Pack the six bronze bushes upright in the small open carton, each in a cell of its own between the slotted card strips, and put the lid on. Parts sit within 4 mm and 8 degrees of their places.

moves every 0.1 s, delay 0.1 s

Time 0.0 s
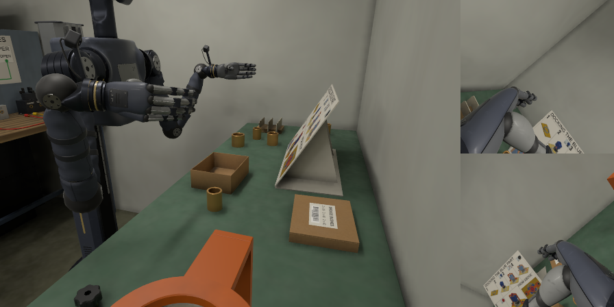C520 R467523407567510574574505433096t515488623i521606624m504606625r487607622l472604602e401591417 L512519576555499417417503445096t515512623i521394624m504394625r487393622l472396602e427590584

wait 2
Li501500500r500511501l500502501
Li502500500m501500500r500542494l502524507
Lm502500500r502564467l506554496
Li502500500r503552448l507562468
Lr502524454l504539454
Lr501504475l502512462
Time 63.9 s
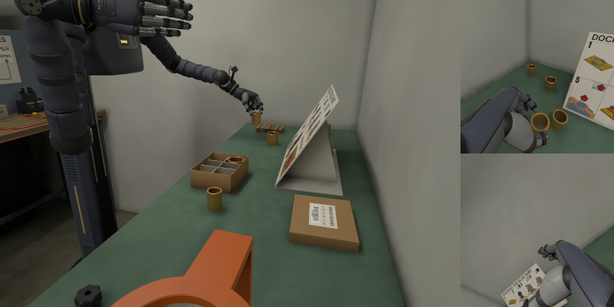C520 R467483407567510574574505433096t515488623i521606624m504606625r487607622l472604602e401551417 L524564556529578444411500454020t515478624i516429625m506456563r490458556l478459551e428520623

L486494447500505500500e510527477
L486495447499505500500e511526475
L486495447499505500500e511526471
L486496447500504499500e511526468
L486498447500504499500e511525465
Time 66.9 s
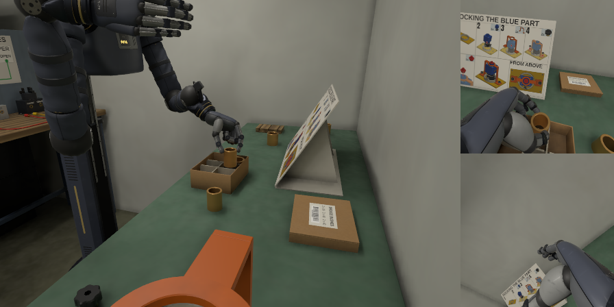C520 R467483407567510574574505433096t515488623i521606624m504606625r487607622l472604602e401551417 L498573453511577437401500483021t516478624i516429625m506455562r490457556l478458551e439552554

L500505501
L500505501
L500505500
L500505500
L499505500
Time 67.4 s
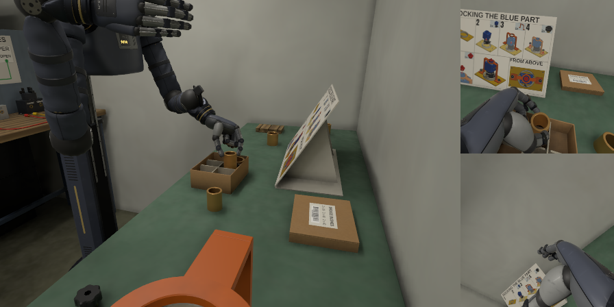C520 R467483407567510574574505433096t515488623i521606624m504606625r487607622l472604602e401551417 L498575454511577437401500483021t516478624i516429625m506455562r490457556l478458551e438552554

L499505500
L500504500
L500504501e503499502
L500504501
L500505501
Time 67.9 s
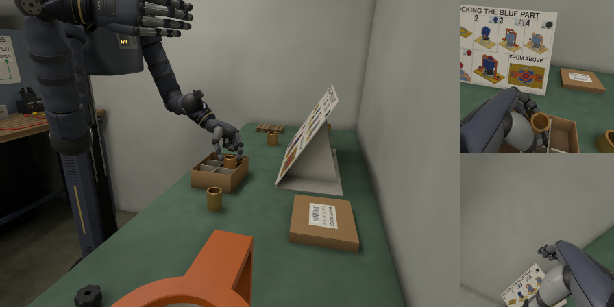C520 R467483407567510574574505433096t515488623i521606624m504606625r487607622l472604602e401551417 L498579454511577437401500483021t516478624i516429625m506455562r490457556l478458551e438552555

L500505500
L500505500
L500504500
L499504500
L499503500
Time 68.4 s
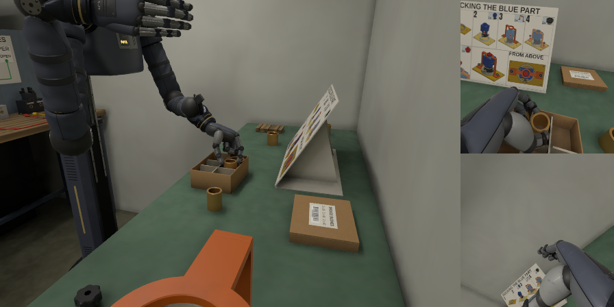C520 R467483407567510574574505433096t515488623i521606624m504606625r487607622l472604602e401551417 L498582454511577437401500483021t516478624i516429625m506455562r490457556l478458551e438552555

hold
hold
Lt501483496i501517496
Lt500493499i500507499
Lt500501500i500499500
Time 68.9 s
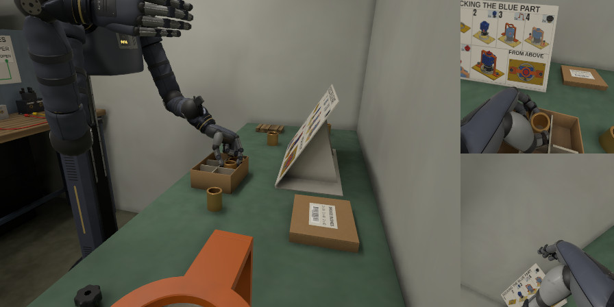C520 R467483407567510574574505433096t515488623i521606624m504606625r487607622l472604602e401551417 L497582453511577437401500483021t516478624i516429625m506455562r490457556l478458551e437552554

Li501499500
Lt501501500
Lm500501502r500501502l500501501
Lt500501500m500501507r500501504l500501503
Lm500501508r500502507l500502503
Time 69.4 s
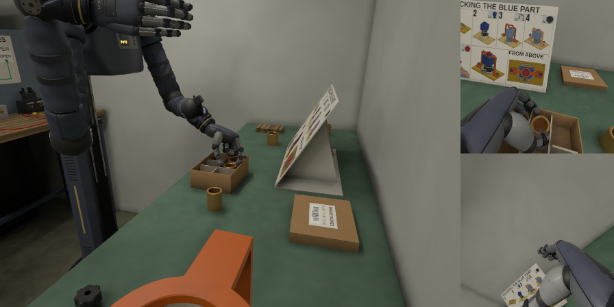C520 R467483407567510574574505433096t515488623i521606624m504606625r487607622l472604602e401551417 L497582453511577437401500483023t516479624i516427625m506455563r490458556l478458551e437552555

Ri499500500m500496500 Li499500500m500501507l501502506
Ri497500500m500476497r500484501l500495502 Lm500500505l501501504
Ri496500500m501449480r500456492l502471507 Lm500500504r500500502
Ri495500500m502444456r502437465l506442492 Lr500500502l500500502
Rm502464456r503451448l507441464
